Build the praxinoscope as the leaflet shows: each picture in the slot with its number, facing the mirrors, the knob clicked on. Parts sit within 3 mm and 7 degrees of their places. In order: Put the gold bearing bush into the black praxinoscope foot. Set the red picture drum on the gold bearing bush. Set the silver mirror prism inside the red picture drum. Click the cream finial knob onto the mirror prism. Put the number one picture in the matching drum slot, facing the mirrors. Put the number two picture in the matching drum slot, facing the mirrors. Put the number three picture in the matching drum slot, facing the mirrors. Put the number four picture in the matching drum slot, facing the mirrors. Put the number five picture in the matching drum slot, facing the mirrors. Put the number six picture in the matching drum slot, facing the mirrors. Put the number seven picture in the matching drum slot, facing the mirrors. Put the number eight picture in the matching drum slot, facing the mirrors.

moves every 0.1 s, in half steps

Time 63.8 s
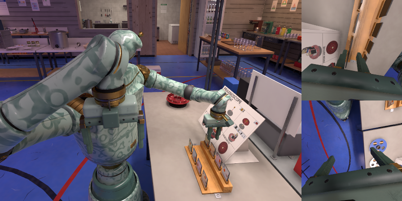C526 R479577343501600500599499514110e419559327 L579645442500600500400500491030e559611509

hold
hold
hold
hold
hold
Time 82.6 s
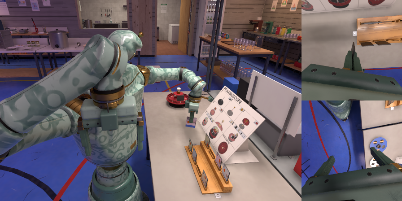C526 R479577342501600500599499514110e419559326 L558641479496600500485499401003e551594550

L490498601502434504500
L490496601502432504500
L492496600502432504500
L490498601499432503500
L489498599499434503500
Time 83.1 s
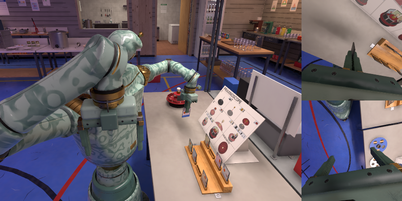C526 R479577342501600500599499514110e419559326 L555640506495600497546499411003e528586574

L489496599501434502500
L489498599501434502500
L489498599499434503500
L489496597499434503500
L487496598498436501500e407476513
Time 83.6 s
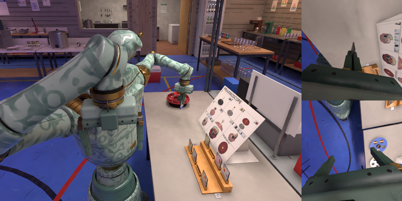C526 R479577342501600500599499514110e419559326 L552640533496600492589500455003e501576584

L487498598500434500500e411480507
L487498598500434500500e419480501
L487496598498434501500e429484497
L486496601498434501500e437486495
L485498599500436500500e448486492
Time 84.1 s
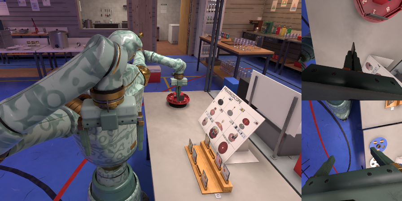C526 R479577342501600500599499514110e419559326 L549639560502599489599500516003e479572585

L486498601500434500500e455484492
L488498600500434500500e464486492
L487506598500436500500e473494494
L487516589500442500500
L491534563499458498500
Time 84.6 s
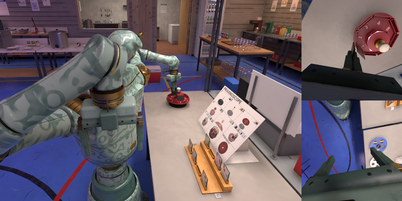C526 R479577342501600500599499514110e419559326 L545640586508599491572501569003e471570583

L494550536502476499500
L498546514502490499500
L502530504
L500514500
hold
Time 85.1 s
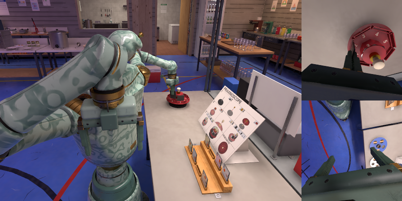C526 R479577342501600500599499514110e419559326 L544650591509599492564500577003e472572584

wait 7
L502500499
hold
L500500500
hold
hold
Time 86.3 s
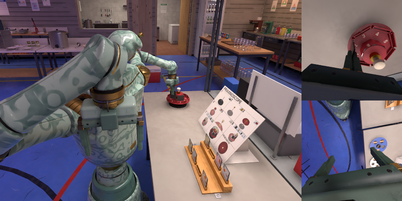C526 R479577342501600500599499514110e419559326 L544650591509599492564500577003e472572584

L499502498
L497506499
L497510499
L498510501e501510502
L500510500e501512502
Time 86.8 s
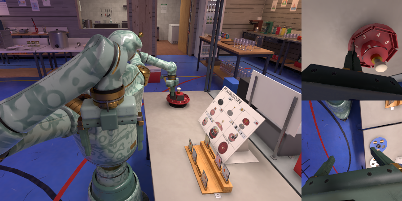C526 R479577342501600500599499514110e419559326 L544652590509599492564500577003e472574584

L499510498
L497508499
L496506500
L495506502501500502500
L496508502503500503500
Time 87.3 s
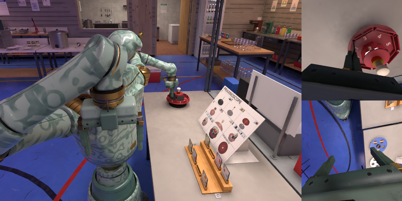C526 R479577343501600500599499514110e419559326 L543655591508599493564500577003e472575584

L500510500505500506500
L501510497506502508500
L503510497506502508500
L503510497506500508500
L503508497506500508500
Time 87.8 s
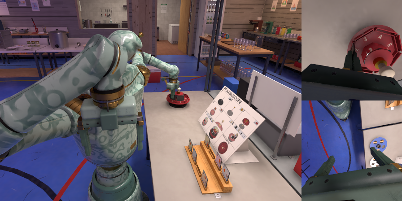C526 R479577343501600500599499514110e419559326 L544657590501600499565500576003e477573585

L501508497505500506511
hold
hold
hold
hold
hold
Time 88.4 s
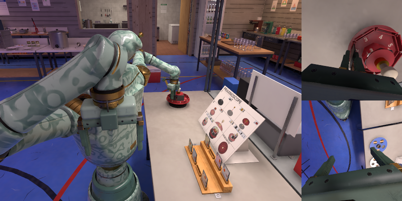C526 R479577342501600500599499514110e419559326 L544658590499600501565500576014e479573585

L500478500500500500516
L500454500
L500426496e484476494
L503412483500502500500e483472492
L511424447500506500500e497470493
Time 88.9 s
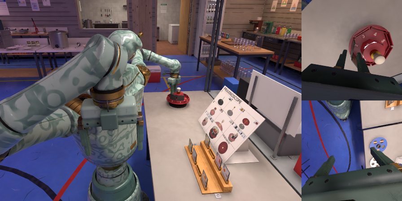C526 R479577343501600500599500514110e419559326 L545644588500600501565499576030e476568584

L520450408498512501500e518476496
L527476383499514503500e536486502
L526496372498514501500e552498503
L526502368498516501500e565506504
L526502368498518501500e580512502
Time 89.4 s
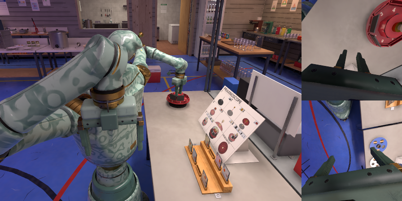C526 R479577342501600500599500514110e419559326 L551637559499600502574499567030e487565584

L528504367498516501500e594526500
L528504367498516501500e605542495
L526502368498516501500e614560486
L527502370498516501500
L528502371497516499500
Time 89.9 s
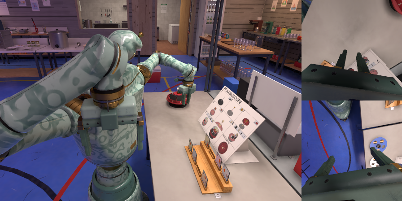C526 R479577342501600500599500514110e419559326 L559638523499600502584500555030e516578580

L527504370497516499500
L528502371498516501500
L528500371498516501500
L527500370499516498500
L525502370499516498500
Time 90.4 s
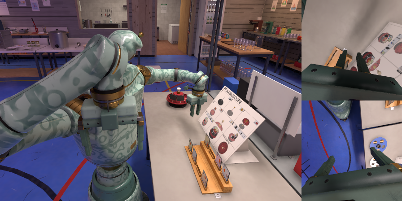C526 R479577342501600500599500514110e419559326 L566639488499600501591500542030e546601555

L525502370499516498500
L526502372499516498500
L528502371499516498500
L528502371497516499500
L528502371497516499500e517514372
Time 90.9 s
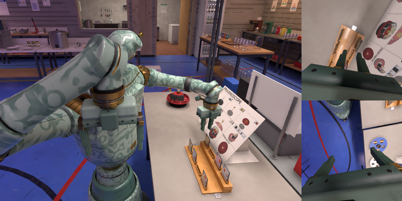C526 R479577342501600500599500514110e419559326 L574639453499600501596500528030e561604520

L528504371497516499500e505514369
L528504371497516499500e492510365
L528502371497516497500e480504362
L530504375497516497500e467498362
L527510385498514496500
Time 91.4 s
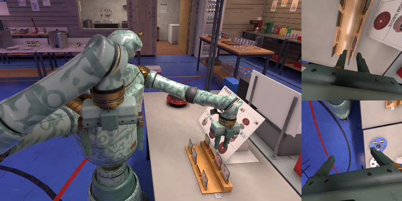C526 R479577342500600500599500514110e419559326 L581640418498600501599501513030e557604482

L519530415498512496500
L512544449
L509544476
L507532492497502497500
L505518502
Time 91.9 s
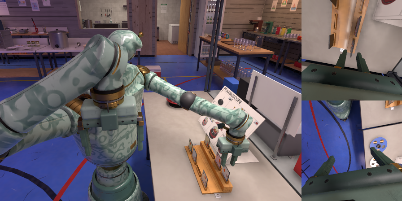C526 R479577342501600500599500514110e419559326 L584649404499600501600501507030e549604466

L503506503
hold
hold
hold
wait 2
L500514500500498500500
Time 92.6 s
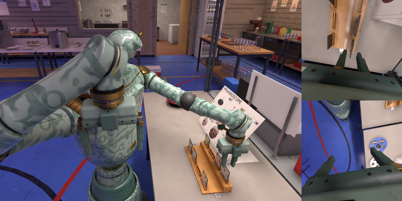C526 R479577342501600500599499514110e419559326 L584650404500600500600500507030e549605467

L500532500
L500542500
L500542500499498498500
L498534501
L498522501
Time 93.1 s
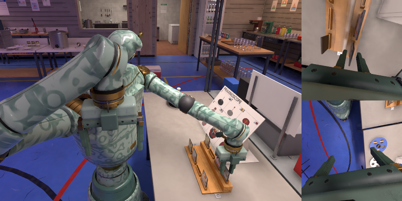C526 R479577342501600500599499514110e419559326 L584660404500600500600500508030e548609467

L500512500
hold
hold
L498498501500500500470
hold
hold
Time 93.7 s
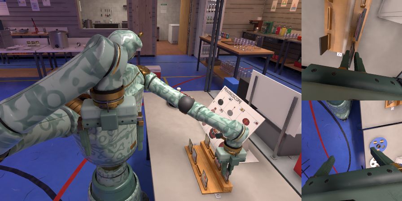C526 R479577342501600500599499514110e419559326 L584661404500600500600500508004e547610467

hold
hold
hold
L501478502
L501454502
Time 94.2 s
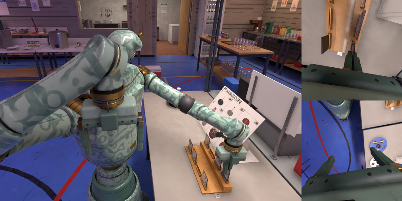C526 R479577342501600500599500514110e419559326 L584658404500600500600500508003e548609467

L500426500
L500406504502498499500
L494398520503492501500
L488406542503482501500
L482434578501464502500
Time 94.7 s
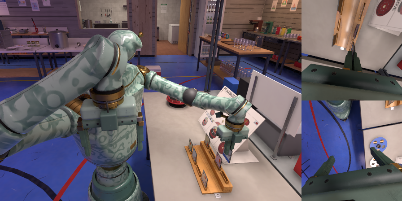C526 R479577342501600500599499514110e419559326 L583634410501600500598499519003e553601471

L475468612503450503500
L468488630504444505500
L464494634505442506500
L463496633505442506500
L467496631505442506500
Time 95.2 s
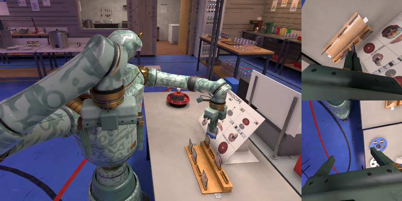C526 R479577342501600500599499514110e419559326 L575631444500600501576499565003e563596508

L467496631503442507500
L467496631502440505500e474480632
L467496631502442505500e460482627
L467496631502442505500e447480627
L466496629504442505500
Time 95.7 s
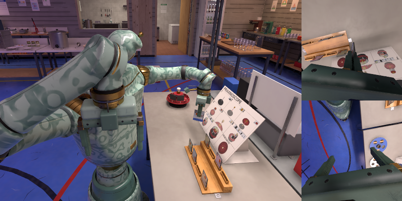C526 R479577342501600500599499514110e419559326 L567630479497600501531500595003e555591544

L466496629502440505500
L468496628502442504500
L467496631502442504500
L466494629502440504500
L468494628500440504500
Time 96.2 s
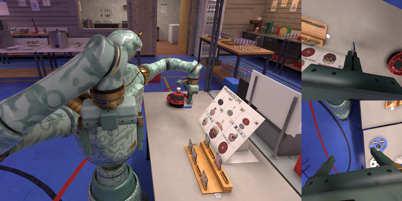C526 R479577342501600500599499514110e419559326 L558629514494600499477500597003e528584574

L469496628500442504500
L469496628502442504500
L469494628501442502500e373480530
L469494628501442502500e377488520
L468496630499442503500e390490508
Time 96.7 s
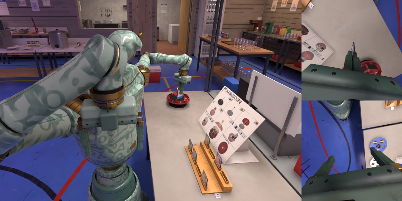C526 R479577342501600500599499514110e419559326 L550628548494600494430500572003e494579586

L470496629499442503500e404490501
L470496629501442502500e421492496
L470496629501442502500e433492493
L470494629500442500500e446494491
L470496629500442500500e462494493
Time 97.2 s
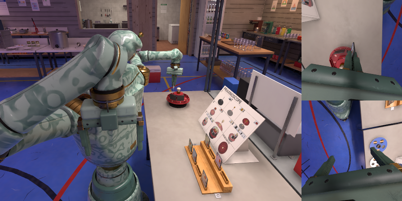C526 R479577342501600500599499514110e419559326 L542627582497599489403500526003e473577585

L471506627498442501500e476500495
L473522617500446500500e488508499
L481552585503462501500e496528502
L489580549503480501500e499542503
L497584519502492499500e501544502
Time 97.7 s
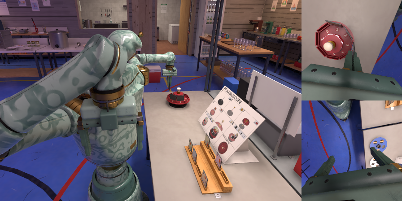C526 R479577343501600500599499514110e419559326 L537640604500599487400499491003e470582585

L499572507e500538500
L499550503e500526500
L500532500e500516500
L500516500e500506500
Le500504500
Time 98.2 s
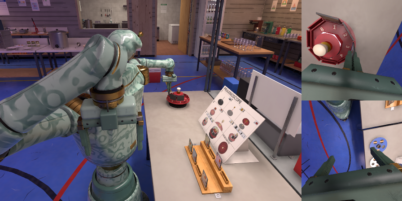C526 R479577343501600500599499514110e419559326 L537650604500599488400499491003e470588585

hold
hold
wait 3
L498502501
L498506501
L498510501
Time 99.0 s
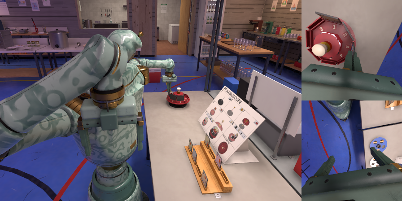C526 R479577342501600500599499514110e419559326 L537651604500599488400499491003e470589585

L500510500
L500510500
L498510501
L498510501
L496508502
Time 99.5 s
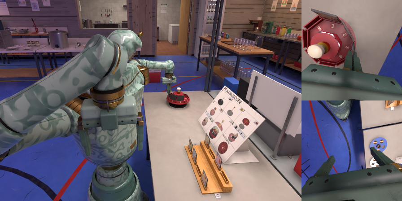C526 R479577342501600500599499514110e419559326 L537654604501599488400499491003e470590585

L497506503501502502500
L498506505
L499508503505500502500
L499510498509500500500
L498510496511500500500
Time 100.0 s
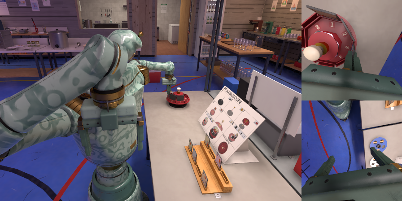C526 R479577342501600500599499514110e419559326 L537656605500600493400499492003e470590585

L498508496512500501500
L498508496510500502500e495506498
L498510496510502502511
L499508498507500501500
hold
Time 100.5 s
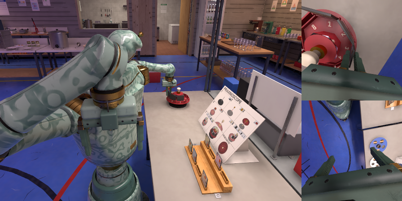C526 R479577342501600500599499514110e419559326 L536658604499600501400499492014e469591584

hold
hold
hold
L500478500500500500516
L499456498500502500500
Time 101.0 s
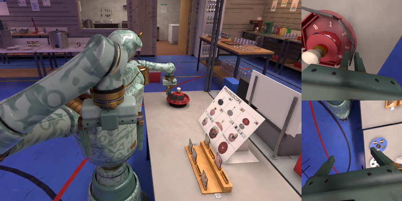C526 R479577343501600500599500514110e419559326 L537655604499600501400499492029e469590584

L502430490500506500500e496470500
L505416478500514500500e493466499
L516434447498534501500e500474500
L523464415498554501500e510490502
L529490399500564500500e520502504
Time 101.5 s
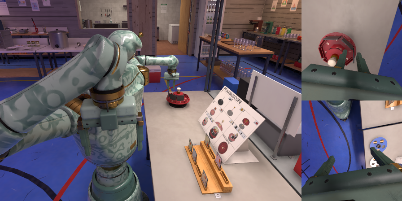C526 R479577342501600500599500514110e419559326 L540640590500600501403499523030e469584584

L531502394500566500500e525508506
L531506392498568501500e538512507
L528506391498568501500e549512507
L529506393498568501500e552510508
L529506393497568499500e562508505
